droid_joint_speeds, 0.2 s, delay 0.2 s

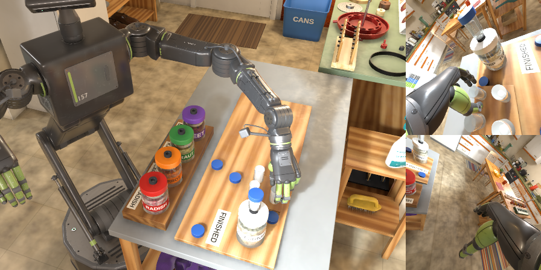R joints 53 83 -12 128 87 -97 39, 359 -351 281, 0 0 -100, 100 0 0, 96, tips 15 -12 123, 21 106 124, 4 106 125, -13 107 122, -28 104 102. L joints 88 31 -94 48 103 -49 -18, 690 233 83, 0 0 -100, -86 51 0, 49, tips 15 -15 124, 23 -79 125, 6 -79 125, -10 -40 66, -22 -39 60. Torso joints 376. Base. Camera 1112 -414 991, -56 48 -68, 65 76 0

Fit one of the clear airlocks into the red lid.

[0.00, 0.00, 0.00, 0.00, 0.00, 0.00, 0.00, 0.00, 0.000, 0.000, 0.000, 0.000, 0.000, 0.000, 0.000, 0.000, 0.000, 0.000, 0.000, 0.000, 0.000, 0.000, 0.000, 0.00, 0.00, 0.00, 0.00, 0.00, 0.00, 0.00, 0.73, 0.000, -0.003, 0.000, 0.000, 0.005, 0.000, 0.000, 0.005, 0.000, 0.000, 0.000, 0.000, 0.000, 0.000, 0.000, 0.000, 0.000, 0.000, 0.00]
